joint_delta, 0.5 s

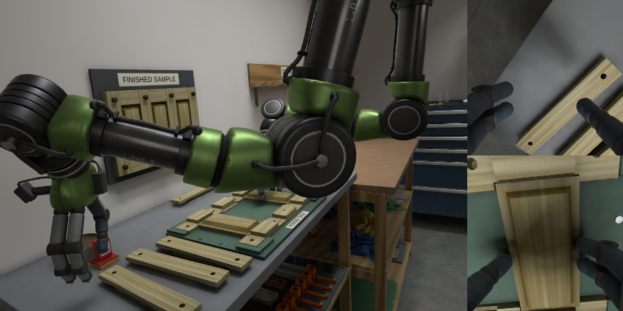R joints -6 -4 105 39 -95 101, 434 -118 24, 0 -1 -100, 0 -100 1, 66, tips 0 -43 146, 12 40 147, -12 40 147. L joints 40 9 101 43 -110 98, 452 440 92, 0 0 -100, 54 -84 0, 64, tips 0 41 146, 12 -40 146, -12 -40 147. Torso joints 716. Base. Camera 3 678 320, 56 -81 -19, -83 -55 -9

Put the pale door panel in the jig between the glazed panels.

R533539496506452497499t500501500i500501500m500501500 L498502497499502501500t500500500i500499500m500500500 B500500500
